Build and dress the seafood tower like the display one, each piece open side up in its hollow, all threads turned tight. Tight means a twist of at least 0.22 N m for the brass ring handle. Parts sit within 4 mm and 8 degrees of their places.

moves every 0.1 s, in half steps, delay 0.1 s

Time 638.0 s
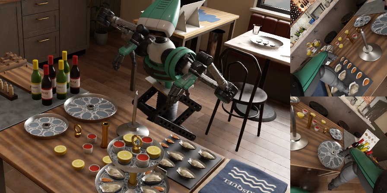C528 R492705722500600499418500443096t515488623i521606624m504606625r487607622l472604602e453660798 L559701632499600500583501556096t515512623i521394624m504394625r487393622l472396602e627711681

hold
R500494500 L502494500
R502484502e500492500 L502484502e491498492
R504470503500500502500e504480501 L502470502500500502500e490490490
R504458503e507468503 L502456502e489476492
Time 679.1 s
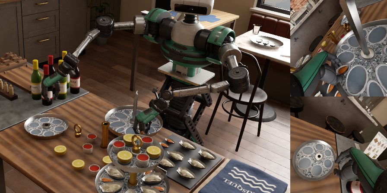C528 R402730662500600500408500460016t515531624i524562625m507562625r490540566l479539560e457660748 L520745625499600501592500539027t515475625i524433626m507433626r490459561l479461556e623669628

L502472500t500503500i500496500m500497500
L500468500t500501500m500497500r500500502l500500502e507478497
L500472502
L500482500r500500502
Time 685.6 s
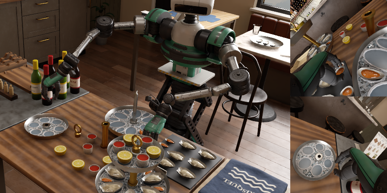C528 R402730662500600500408500460016t515531624i524562625m507562625r490540566l479539560e457660748 L525743605497600498552503585022t515474624i524436625m507437625r490459561l478460555e621671629

L429428531505474497500e419480497
L426436537503476496500e414478502
L424450547500478498500
L420468556500478500500
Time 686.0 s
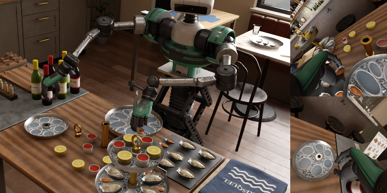C528 R402730662500600500408500460016t515531624i524562625m507562625r490540566l479539560e457660748 L509730614500600500536500593022t515474624i524436625m507437625r490459561l478460555e603668629

L417486561500476500500
L420502566500476500500e394508541
L425510571498476500500e399510550
L434514577496478501500t499494499e408512556
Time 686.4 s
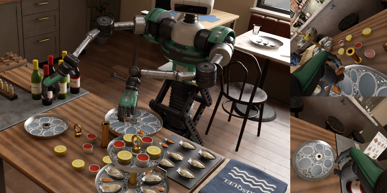C528 R402730662500600500408500460016t515531624i524562625m507562625r490540566l479539560e457660748 L492729627500600500519500598022t515474624i524436625m507437625r490459561l478460555e581669638

L449518588496486501500
L464518595494492501500
L476524593494496501500
L484528583494500501500e469536543
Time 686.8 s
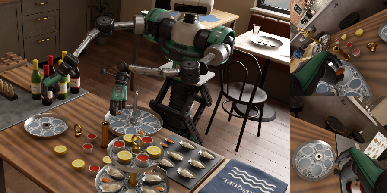C528 R402730662500600500408500460016t515531624i524562625m507562625r490540566l479539560e457660748 L483734647500600496511504599022t515474624i524436625m507437625r490459561l478460555e567673649

L492534553
L497538524
L501526504
hold
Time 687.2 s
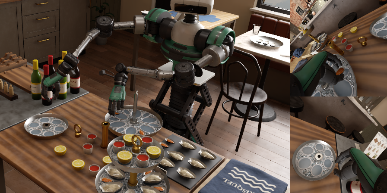C528 R402730662500600500408500460016t515531624i524562625m507562625r490540566l479539560e457660748 L482741654500600495512505599022t514474624i524436625m507437625r490459561l478460555e565679654

L500500500
hold
hold
hold
hold
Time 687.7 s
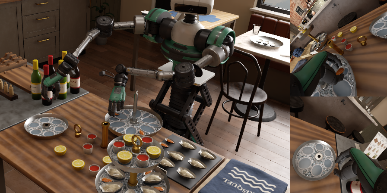C528 R402730662500600500408500460016t515531624i524562625m507562625r490540566l479539560e457660748 L482741654499600495512505599022t514474624i524436625m507437625r490459561l478460555e565679654

L500504498500506502500
L498510498500510502500e511514496
L498518498500510500500e510522500
L498520500500508500500e507520503
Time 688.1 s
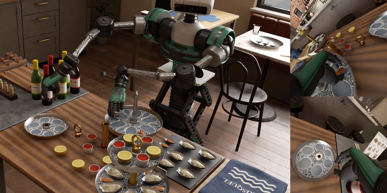C528 R402730662500600500408500460016t515531624i524562625m507562625r490540566l479539560e457660748 L482743654499600495517506598022t514474624i524436625m507437625r490459561l478460555e567682653

L500518500
L500510500
hold
hold
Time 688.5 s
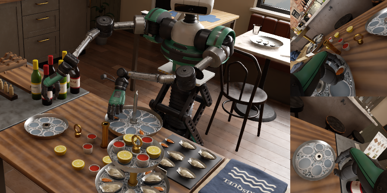C528 R402730662500600500408500460016t515531624i524562625m507562625r490540566l479539560e457660748 L482745654498600495519506598022t514474624i524436625m507437625r490459561l478460555e567683654

hold
Lt500497500i500501500m500502500
L500498500t500499500i500501500m500501500
Lt500501500i500499500m500499500
L500496500t500502500i500498500m500498500
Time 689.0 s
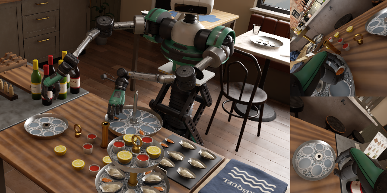C528 R402730662500600500408500460016t515531624i524562625m507562625r490540566l479539560e457660748 L482745653498600495519506598025t514475625i524436625m507436626r490459561l478460555e567683654

L500484500t500502500i500497500m500497500
L500472500t500502500i500497500m500495500r500500501l500500501
L500468500t500501499i500497500r500500502l500501502
L502472500i500497500l501501503
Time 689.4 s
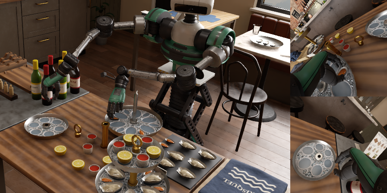C528 R402730662500600500408500460016t515531624i524562625m507562625r490540566l479539560e457660748 L481740654498600495519506598031t514477624i524432625m507431626r490459562l478460557e567682653

L502482500t501499500r500500502l501501503
Lr500500502
Lr500500502
hold
Lr500501501
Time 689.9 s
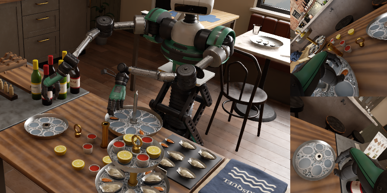C528 R402730662500600500408500460016t515531624i524562625m507562625r490540566l479539560e457660748 L482738654498600495519506598031t515476624i524430625m507430626r490460566l479461559e567681652

hold
L500500500m499500499
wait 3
L504486480502508500500t500502500i500498500m500498500
L506470458504516499500
L513456433506524499500
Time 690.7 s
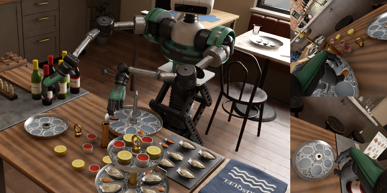C528 R402731662500600500408500460016t515531624i524562625m507562625r490540566l479539560e457660748 L482737651498600495523505597033t515477624i524429625m506430625r490460566l479461559e570679649

L520450418509530498500
L536454409507528497500e568468442
L548464407507524497500e578470446
L560478410504518499500e584480453
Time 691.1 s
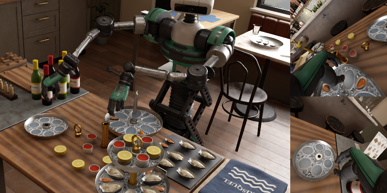C528 R402731662500600500408500460016t515531624i524562625m507562625r490540566l479539560e457660748 L489726631500600501543499590034t515478624i524429625m506429625r490460566l479461559e584673637

L568488413504514501500
L571498414502514500500
L571506416500514498500
L570522420500512500500
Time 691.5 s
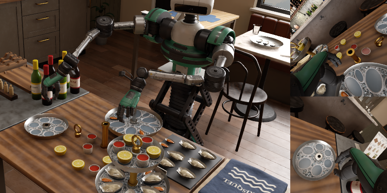C528 R402730662500600500408500460016t515531624i524562625m507562625r490540566l479539560e457660748 L502725615500600502552498585034t515478624i524429625m506429625r490460566l479461559e602672630

L569538426500512502500e573502492
L567558436500510502500
L563572449498510502500
L555582460498508502500
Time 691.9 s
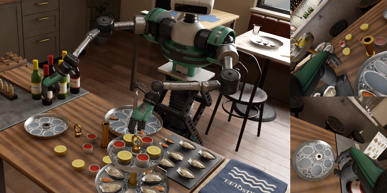C528 R402730662500600500408500460016t515531624i524562625m507562625r490540566l479539560e457660748 L518737599500600502560499580035t515478624i524428625m506429625r490460566l479461559e617674629

L547580468496506501500
L530570479
L514554492
L502528498
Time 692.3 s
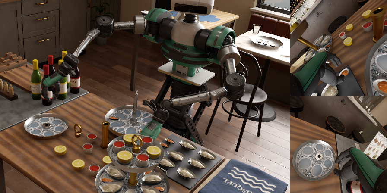C528 R402730662500600500408500460016t515531624i524562625m507562625r490540566l479539560e457660748 L525751594499600500562500578035t515478624i524428625m506429625r490460566l479461559e620680631

L500508500
hold
hold
hold
hold
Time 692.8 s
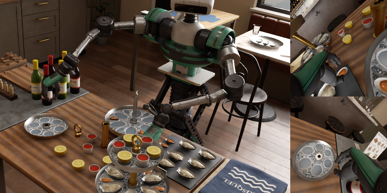C528 R402730662500600500408500460016t515531624i524562625m507562625r490540566l479539560e457660748 L525753593499600500562501579035t515478624i524428625m506429625r490460566l479461559e620680631

hold
L500508500
L500516500e494500499
L500524502
L500526500
L500522500
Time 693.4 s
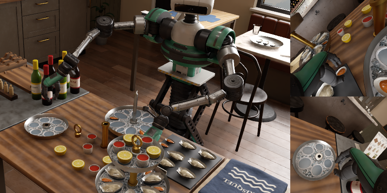C528 R402731662500600500408500460016t515531624i524562625m507562625r490540566l479539560e457660748 L525757594499600500562500579035t515478624i524428625m506429625r490460566l479461559e619681632

L500516500
L500508500
hold
hold
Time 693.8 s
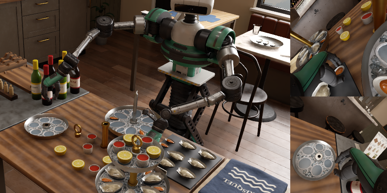C528 R402730662500600500408500460016t515531624i524562625m507562625r490540566l479539560e457660748 L525760594499600500562500579034t515478624i524428625m506429625r490460566l479461559e618682632

L500498500
L500496500
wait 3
Lt500495500i500504500m500504500
hold
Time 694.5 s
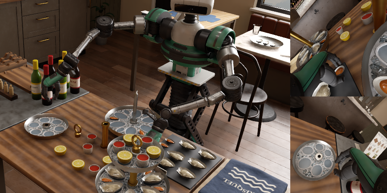C528 R402730662500600500408500460016t515531624i524562625m507562625r490540566l479539560e457660748 L525760593499600500562500579034t515478624i524429625m506429625r490460566l479461559e618682632

Lt500495500m500504500
Lt500496500i500504500m500504500
Lt500496500m500504500
Lt500501500i500504500m501500500
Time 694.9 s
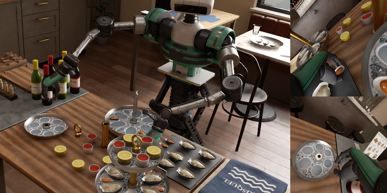C528 R402730662500600500408500460016t515531624i524562625m507562625r490540566l479539560e457660748 L525760593499600500562500579024t515472625i524434625m506434625r490460566l479461559e618682632

Lt500498499i499499500m500501499
Lt500495499i499500500m500502499r500500499l500500499
Lt500494499r500500497l500500498
Ll501500497
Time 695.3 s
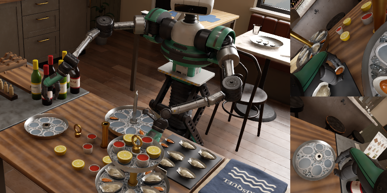C528 R402730662500600500408500460016t515531624i524562625m507562625r490540566l479539560e457660748 L525760593499600500562500579023t515472624i523434625m506434625r490460565l479461559e618682632

Lt500496499i500502499r500500497
Lr500499498l500499498
hold
L502488502500502500500
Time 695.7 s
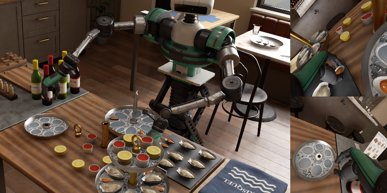C528 R402730662500600500408500460016t515531624i524562625m507562625r490540566l479539560e457660748 L525760593499600500562500579023t515472624i524434625m506434625r490459562l479460556e618682632

L502466502500504500500
L502450509500516500500
L504446519502536500500
L507448526502550500500
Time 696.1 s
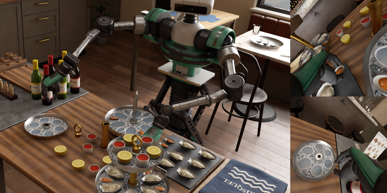C528 R402730662500600500408500460016t515531624i524562625m507562625r490540566l479539560e457660748 L525752595499600500569500573023t515472624i524434625m506434625r490459561l478460555e623678631

L509452528500556500500
L507458530500558500500
L506462532502560500500e517470495
L508468532502560498500
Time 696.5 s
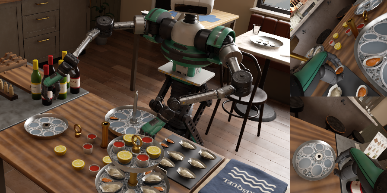C528 R402730662500600500408500460016t515531624i524562625m507562625r490540566l479539560e457660748 L527743601500600500592500539023t515472624i524434625m506434625r490459561l478460555e629671630

L510472534502558500500
L509476536502558500500
L509480540502560500500
L510486543502560500500
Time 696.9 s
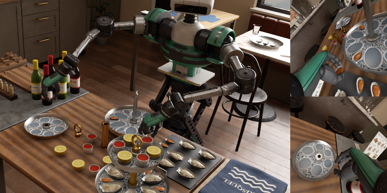C528 R402730662500600500408500460016t515531624i524562625m507562625r490540566l479539560e457660748 L528737609500600500600500497023t515472624i524434625m506434625r490459561l478460555e630670630

L510490543502558500500
L510492545500558500500
L509494547500560500500
L511496547502558500500e478500496
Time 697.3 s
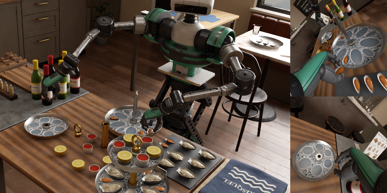C528 R402730662500600500408500460016t515531624i524562625m507562625r490540566l479539560e457660748 L531735618500600500589500455023t515472624i524434625m506434625r490459561l478460555e628672630

L511500547502558498500
L512498545500558498500
L511498547500558500500
L511498547500558500500
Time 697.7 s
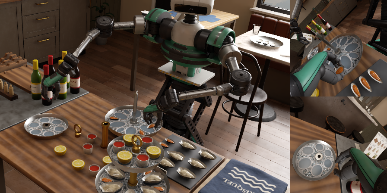C528 R402730662500600500408500460016t515531624i524562625m507562625r490540566l479539560e457660748 L533734629500600500558500418023t515472624i524434625m506434625r490459561l478460555e623673629

L511500547502558500500
L511498547502558498500
L511498547500558498500e465498500
L511502547500556500500e465496500
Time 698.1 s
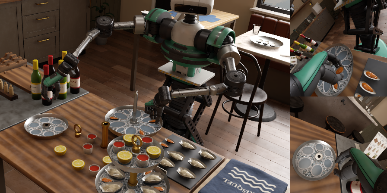C528 R402730662500600500408500460016t515531624i524562625m507562625r490540566l479539560e457660748 L535734638500600501523500403023t515472624i524434625m506434625r490459561l478460555e616674629

L510506545500554500500
L510518534500542498500
L504532519500524498500
L502532509
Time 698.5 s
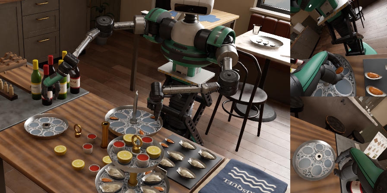C528 R402730662500600500408500460016t515531624i524562625m507562625r490540566l479539560e457660748 L537738647501600500487500401023t515472624i524434625m506434625r490459561l478460555e610675630

hold
L500502500
hold
hold
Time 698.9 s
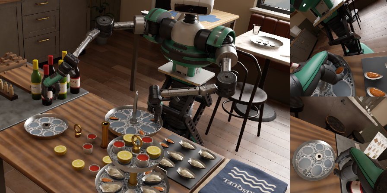C528 R402730662500600500408500460016t515531624i524562625m507562625r490540566l479539560e457660748 L538740647501600500487500401023t515472624i524434625m506434625r490459561l478460555e610676630

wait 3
L500504500
L498508498500500502500
L496512497
L496514497500498502500
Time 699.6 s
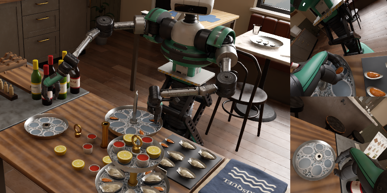C528 R402730662500600500408500460016t515531624i524562625m507562625r490540566l479539560e457660748 L537742647500600500487500401023t515472624i524434625m506434625r490459561l478460555e610677631

L498516498
L500516498
L500512500
L500508500
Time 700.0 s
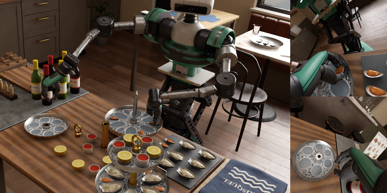C528 R402730662500600500408500460016t515531624i524562625m507562625r490540566l479539560e457660748 L537745646500600500488500401023t515472624i524434625m506434625r490459561l478460555e609679631

hold
hold
hold
L502498500t500498500i500501500m500501500
Lt500501500i500501500m500501500
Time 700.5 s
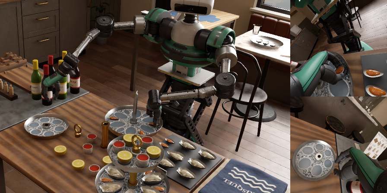C528 R402730662500600500408500460016t515531624i524562625m507562625r490540566l479539560e457660748 L537746646500600500488500401023t515472624i524434625m506434625r490459561l478460555e609679631

L500498500i500499500m500499500
L500496500t500501500i500498500m500498500
L500484500t500502500i500497500m500497500
L500472500t500503500
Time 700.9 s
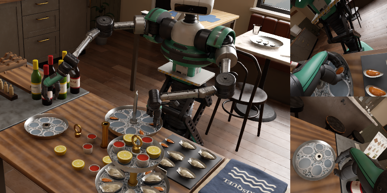C528 R402730662500600500408500460016t515531624i524562625m507562625r490540566l479539560e457660748 L537744646500600500488500401027t515473624i524432625m506432625r490459561l478460555e610678631

L500468500r500500502l500500502
L502472500r500501503e501482494
L502482502r500501503
Lr500500502l500500502
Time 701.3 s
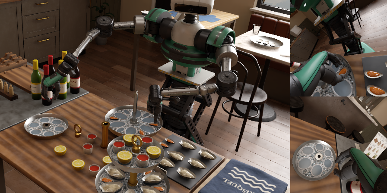C528 R402730662500600500408500460016t515531624i524562625m507562625r490540566l479539560e457660748 L537739646500600500488500401030t515476624i524431625m506430625r490460564l478460557e610675630

Li500499501r500500502
hold
L500500500l501501501
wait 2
L511484494498508500500t500505500i500495500m500495500
L527470485498518500500t500511500i500490500m500489500
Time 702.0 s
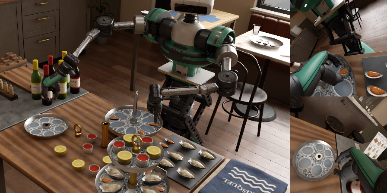C528 R402730662500600500408500460016t515531624i524562625m507562625r490540566l479539560e457660748 L537738646500600500487500401031t515476624i524430626m506430625r490460566l479461559e611675630

L550466471498530500500t500511500i500490500m500489500
L566478464498538502500
L570512463496544501500m500498500
L564548465496548501500
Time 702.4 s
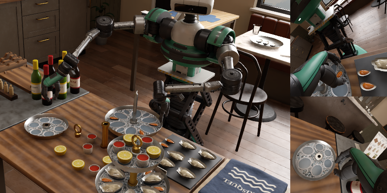C528 R402730662500600500408500460016t515531624i524562625m507562625r490540566l479539560e457660748 L548733640498600498465497406053t515487624i524419626m506419625r490460566l479461559e617672629

L548572475496544499500e506512503
L532580484498534500500e495516503
L516568493498520500500
L507548497498508500500
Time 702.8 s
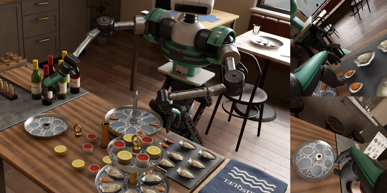C528 R402731662500600500408500460016t515531624i524562625m507562625r490540566l479539560e457660748 L557748635497600496440495420054t515488624i524419626m506419625r490460566l479461559e618676630

L502524500
hold
hold
hold
